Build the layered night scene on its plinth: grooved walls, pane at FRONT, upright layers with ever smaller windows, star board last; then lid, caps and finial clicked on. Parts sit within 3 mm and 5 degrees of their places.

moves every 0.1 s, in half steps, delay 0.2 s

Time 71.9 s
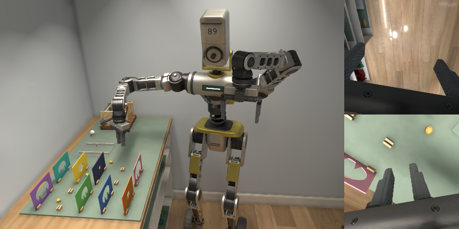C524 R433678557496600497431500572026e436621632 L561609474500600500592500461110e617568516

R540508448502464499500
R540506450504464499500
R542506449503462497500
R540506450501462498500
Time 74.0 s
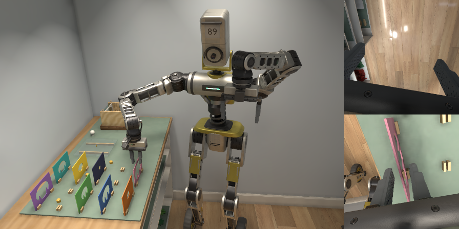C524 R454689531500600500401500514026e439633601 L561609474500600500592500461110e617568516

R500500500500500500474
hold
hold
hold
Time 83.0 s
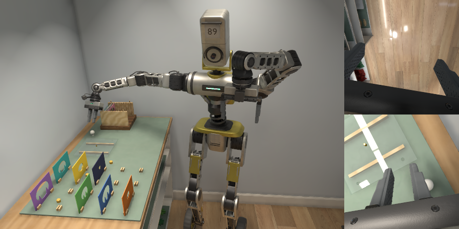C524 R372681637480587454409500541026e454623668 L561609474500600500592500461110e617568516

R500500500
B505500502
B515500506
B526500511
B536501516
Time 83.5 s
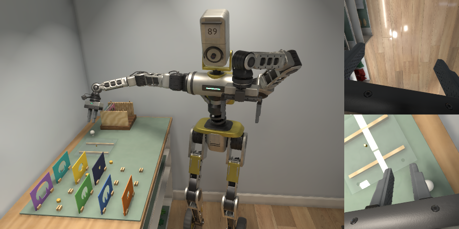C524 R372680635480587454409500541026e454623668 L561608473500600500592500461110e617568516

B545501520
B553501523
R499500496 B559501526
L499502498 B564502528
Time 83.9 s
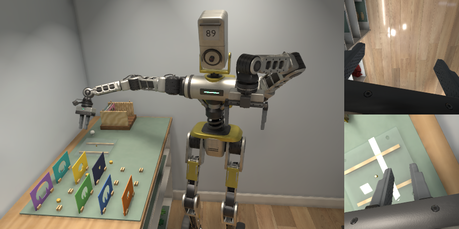C524 R364680610482587453407500536026e446623649 L562608457500600500594500466110e616568505

B567502529
B568502530
B567502530
B565502529
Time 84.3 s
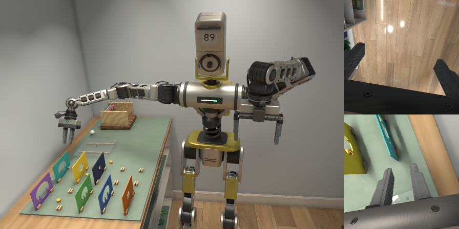C524 R355680566486587452404500528026e434623614 L565609431500600500597500474110e615568484

B562501527
B557501524
B549501521
B541501518
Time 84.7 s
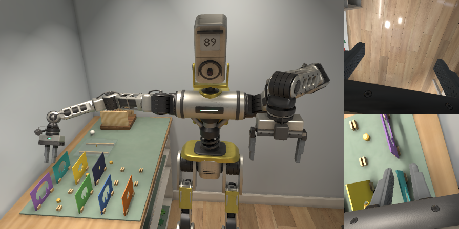C524 R349680523490587451402500520026e423623576 L570609406500600500598500482110e615568463

R502500506 B531500514
B521500510
L499498502 B511500505
hold
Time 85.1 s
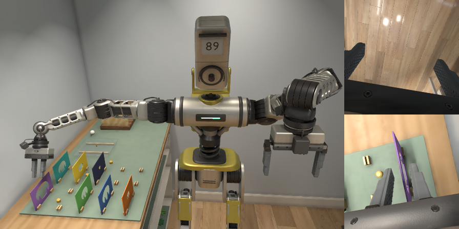C524 R348681496493587451401500515026e418623549 L574609390500600500599500487110e617568447

R501498502
hold
hold
hold
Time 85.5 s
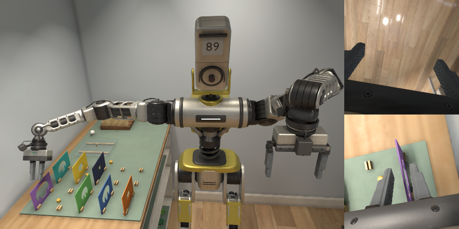C524 R348681495493587451401500515026e418623548 L574609390500600500599500488110e616568446

hold
R500502500
R501510502
R502522501
R502532501
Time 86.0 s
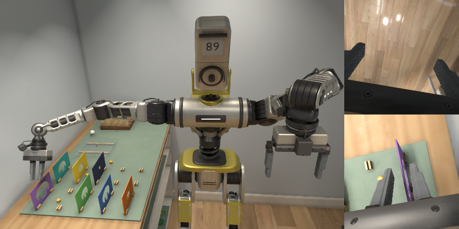C524 R348681495493587451401500514026e418623548 L574609390500600500599500488110e616568446

R501536502500498500500
R499532502
R500522500
R500510500
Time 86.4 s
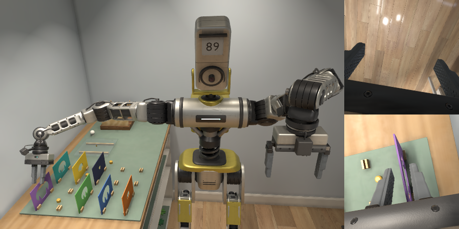C524 R348687495493587451401500514026e418625547 L574609390500600500599500488110e616568446

hold
hold
R500500500500500500474
hold
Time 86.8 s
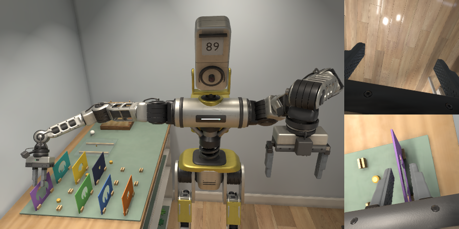C524 R348690495493587451401500514026e418626546 L574609390500600500599500488110e616568446

hold
hold
R502498499
R502480499
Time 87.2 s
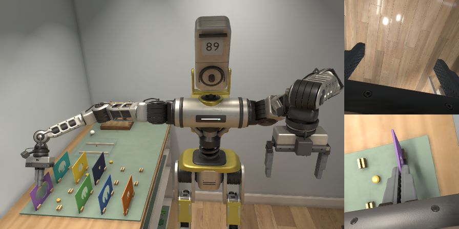C524 R348690495493587451401500514002e418626546 L574609390500600500599500488110e616568446

R500456500
R501428498500504500500
R506410492500508500500e508476523
R512408482500518500500e511478526
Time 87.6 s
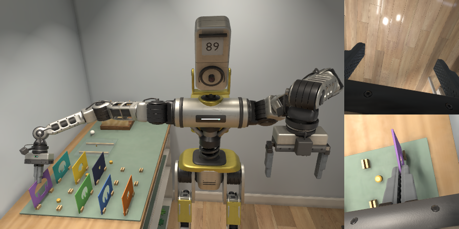C524 R348683495493587451401500514002e418624547 L574609390500600500599500488110e616568446

R519418470500530500500
R523436463500536500500
R525454462499538498500
R525464462499538498500
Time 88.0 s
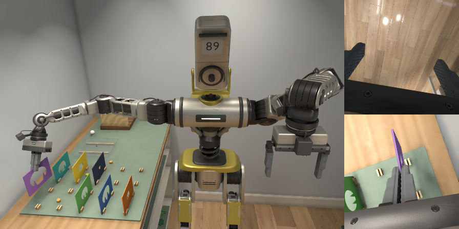C524 R351665490485587453405500530002e421619553 L574609390500600500599500488110e617568446

R525470462500540500500
R527470462500540500500e500486500
R528470464498538499500e496486493
R526470464498538499500e493486488
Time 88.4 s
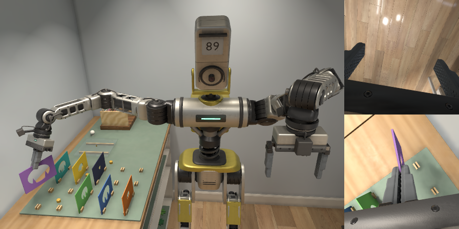C524 R357657482472587460417499556002e423613556 L574609390500600500599500488110e617568446

R526470464499538498500
R526470464499538498500
R527472468500540500500
R522474475500540500500
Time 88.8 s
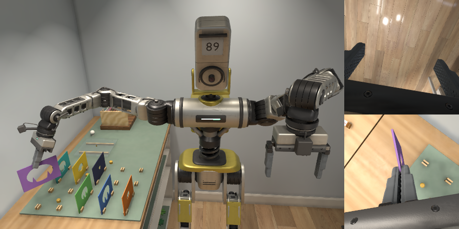C524 R363650474462587469438500579002e421609552 L574609390500600500599500488110e616568446

R514476484500538500500
R502482501500538500500
R495486520500538500500
R484492541500538500500
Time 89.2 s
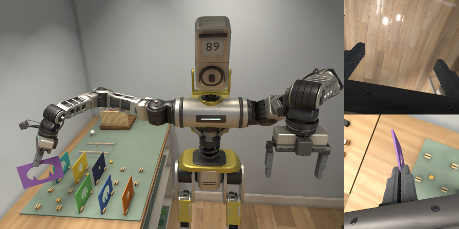C524 R366645470455587480460500592002e418608548 L574609390500600500599500488110e616568446

R472496557500540500500e505502511
R463500572501540502500e509502518
R460504583501538502500e513500524
R459506587501538502500e515494527
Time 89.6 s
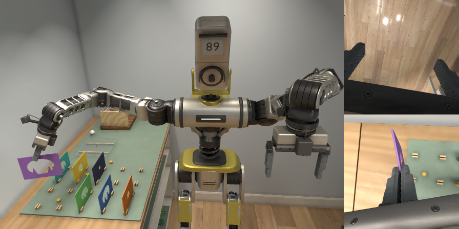C524 R361644482450587496492500600002e419608549 L574609390500600500599500488110e616568446

R461504587499538502500e514492523
R466506588501538502500e514494521
R470504589501538504500e510494516
R471504586501538504500e510496516
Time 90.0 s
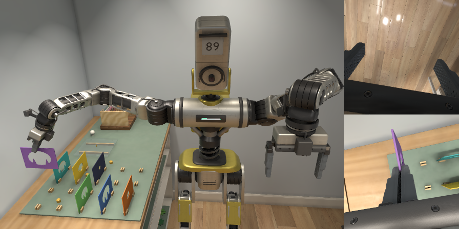C524 R353645498450586508517500599002e421607553 L574609390500600500599500488110e617568446

R474504588502538501500
R477504585502538501500
R479504584501538502500
R483504583501538502500
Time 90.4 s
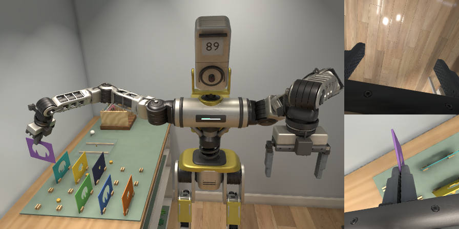C524 R347646517453585523544500590002e423606556 L574609390500600500599500488110e616568446

R485504583502538501500e503502503
R487504582502538501500e500502500
R490506579502538501500e500504500
R492506579502538501500
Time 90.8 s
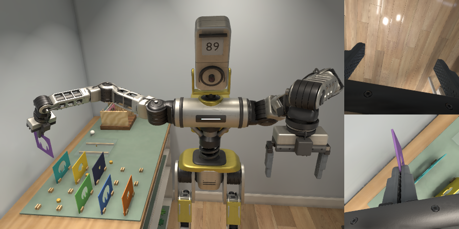C524 R344646535460584536567500574002e424605557 L574609390500600500599500488110e617568446

R493504574502538501500
R495504568502534501500
R497504557502528501500
R497502542502522501500
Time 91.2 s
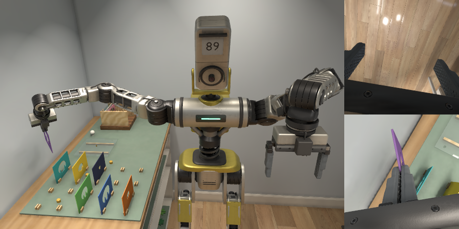C524 R342648552471583547585500552002e424605556 L574609390500600500599500488110e617568446

R499500527501516502500
R499500513
hold
R500500500
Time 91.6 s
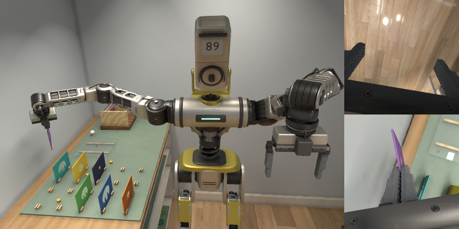C524 R342648560478583552592500539002e422605555 L574609390500600500599500488110e617568446

hold
B499500500
R500500500 B491500496
B477500491
B462501485
B451501480
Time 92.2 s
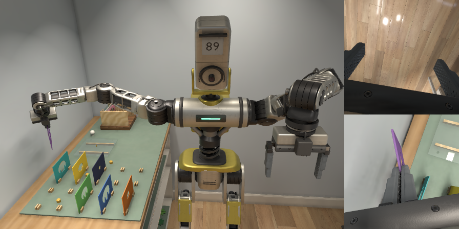C524 R342648562478582552592500539002e423605556 L574609390500600500599500487110e616568447

B444501477
R501500502 L498500501 B443501476
B448501478
B458501482
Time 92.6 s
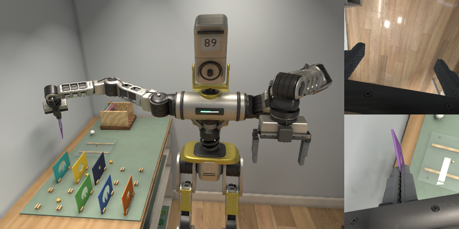C524 R348648592481583553594500533002e428605582 L570609408500600500598500482110e615568462

L503502495 B471500488
B486500494
R498500494 B498500492
B502500481
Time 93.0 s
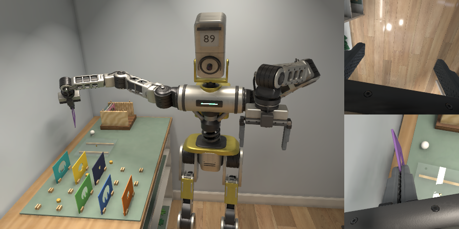C524 R355648622484583554596501528002e434605607 L566608426500600500597500476110e615568477

R500500500 L498502499 B501500464
B500500449
R502500508 L497498503 B500500438
L498500499 B499500432
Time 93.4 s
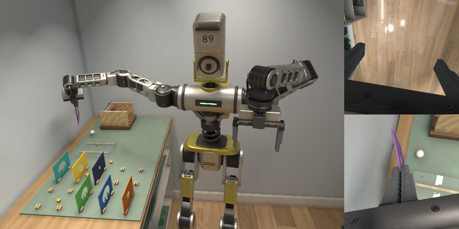C524 R359648632487582555597500523002e437605614 L559609425500600500596500471110e610568474

B499500430
R501500502 B500500432
B500500439
B500500449
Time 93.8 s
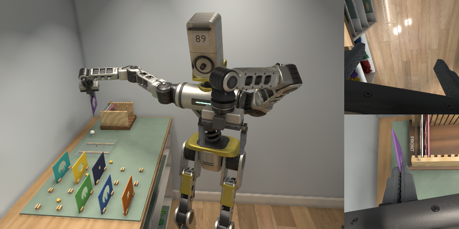C524 R377648669498583556600500503002e451605635 L532609426500600500588500453110e592568464

R499500498 B500500463
R499500498 L502500499 B500500479
R497500497
R497498495 L503500497
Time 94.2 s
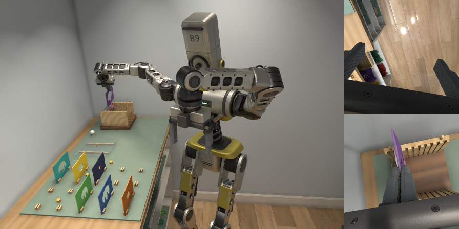C524 R397648695507583556599500488002e464605649 L511609430500600500580500440110e576568458

hold
hold
hold
R499510498
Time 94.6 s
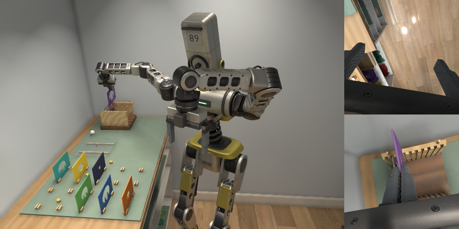C524 R397648696507583556599500487002e464605650 L511609430500600500579500439110e576568457

R501518496499500498500
R501522496
R501520498
R501520498500502500500
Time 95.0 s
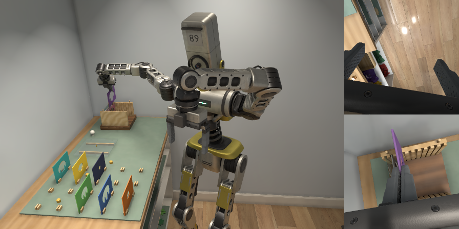C524 R398650695508583556599500487002e464605650 L511609430500600500579500439110e576568457

R502522499
R498520501
R500514500
R499510496
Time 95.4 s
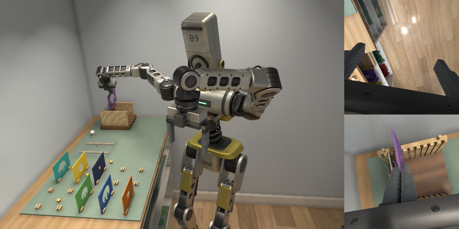C524 R398654695508583556599500486002e464607650 L510609430500600500579500439110e576568457

R501508496498500501500
R499512498
R501520502496500501500
R499538504494500500500
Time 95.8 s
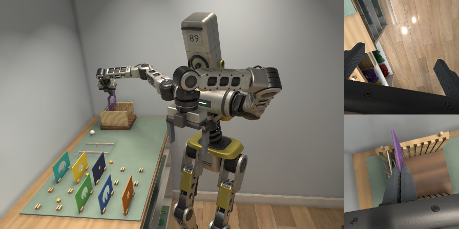C524 R398657694508583555599499486002e464607650 L510609430500600500579500439110e576568457

R502556508492500500500
R500570506492500502500e496528499
R502576506494500502500e496534499
R501570502
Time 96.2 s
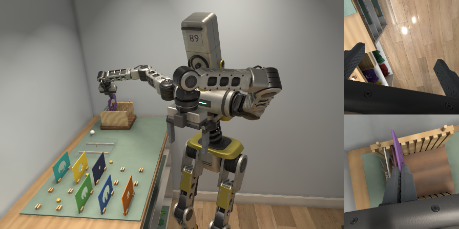C524 R398665695508585552599499486002e463610650 L510609430500600500579500439110e576568457

R500558500
R500540500
R500526500
R500512500
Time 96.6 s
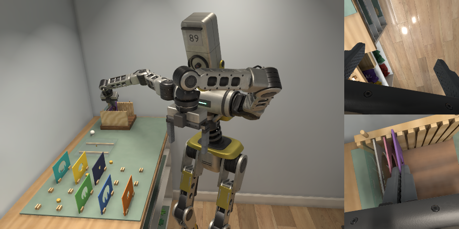C524 R398680696508586550599499486002e461616649 L510609430500600500579500439110e576568457

hold
hold
R498502501
hold
hold
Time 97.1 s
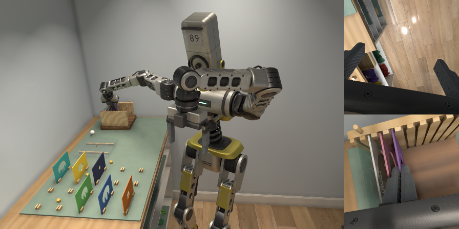C524 R398683696508586550599499486002e460616648 L511609430500600500579500439110e576568457

hold
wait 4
R500500500500500500510
R500500500500500500507
hold
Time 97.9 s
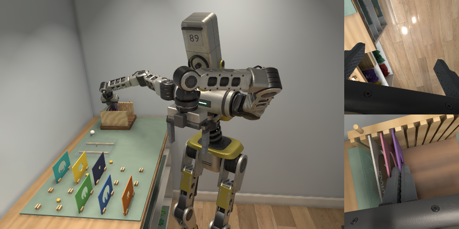C524 R398683696508586550599499486007e460617648 L511609430500600500579500439110e576568457

R500488500
R500472500
R500454500
R500440500
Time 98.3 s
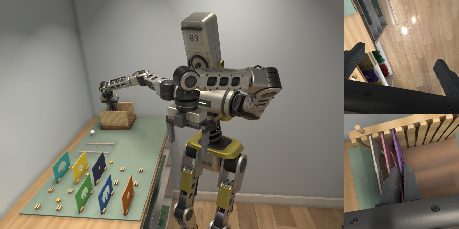C524 R398681696508586550599499486009e460616648 L510609430500600500579500439110e576568457

R500428500
R500422500498500501518
R500432500e507486502
R500452500e506490500
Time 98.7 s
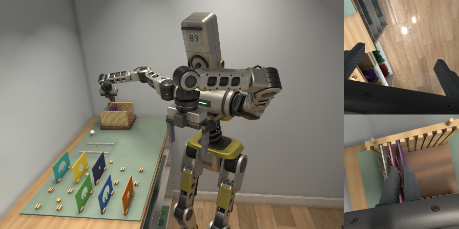C524 R398667696508586550599499486009e462611649 L510609430500600500579500439110e576568457

R501472502e502490499
Re502498499
R500498500
hold
